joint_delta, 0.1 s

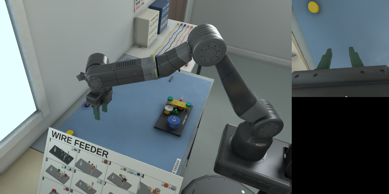R joints -26 50 53 0 77 28, 662 222 979, -1 0 -100, -4 -100 0, 42. Torso joints 440. Base. Camera 253 843 1688, 26 -72 -64, -92 -39 7

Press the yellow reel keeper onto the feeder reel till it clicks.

R495594336500564496499 B500500500
